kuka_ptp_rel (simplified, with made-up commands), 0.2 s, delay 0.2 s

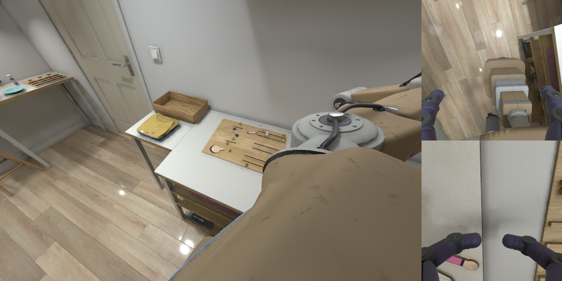R joints 73 125 -111 88 -55 11 41, -22 -682 49, 0 0 -100, 97 24 0, 25, tips 0 -21 130, 0 21 131. L joints 155 0 -137 82 -58 70 -106, 384 142 409, 0 0 -100, 0 -100 0, 126, tips 0 75 146, 0 -74 147. Torso joints 513. Base. Head -50 45. Camera 70 -66 585, 45 -54 -71, -77 -64 0

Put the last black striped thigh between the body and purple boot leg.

R: PTP_REL {A1 0.20, A2 -6.35, A3 4.04, A4 -1.27, A5 -3.55, A6 -0.75, A7 0.13}
R: GRIP(24.6)
L: PTP_REL {A1 0.22, A2 -0.16, A3 -0.20, A4 -0.23, A5 -0.02, A6 0.37, A7 -0.19}
SET_torso({t1 -1.5})
